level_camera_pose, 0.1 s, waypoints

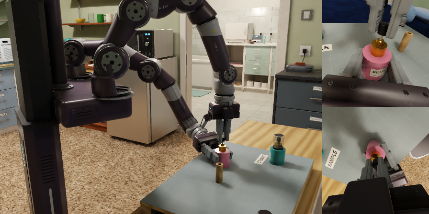R 209 383 1011, 0 100 0, -98 0 -19, 13. L 210 454 1009, 46 24 -86, -88 1 -47, 50. Base. Camera 1189, 0 26 97, 100 2 0
R552596503500600500402500481013 L552614502546524414412501453050 B500500500

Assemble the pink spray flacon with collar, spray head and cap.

R552597503500600500402500481000 L552614502546525415412500452042
